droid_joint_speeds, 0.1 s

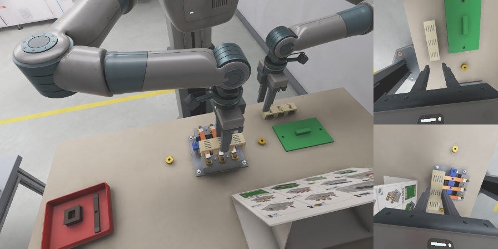R joints 87 35 -95 111 -95 85 -4, 555 -144 173, 0 -1 -100, -99 17 0, 37. L joints 77 32 -103 131 -112 83 1, 407 110 82, 0 0 -100, 98 -17 0, 42. Torso joints 826. Base. Camera 851 -314 676, -61 15 -78, 34 94 -9

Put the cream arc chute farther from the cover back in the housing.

[-0.16, -0.01, -0.07, -0.07, -0.18, -0.11, -0.03, 0.79, 0.00, 0.00, 0.00, 0.00, 0.00, 0.00, 0.00, 0.67, 0.000, 0.000, 0.000, 0.00]
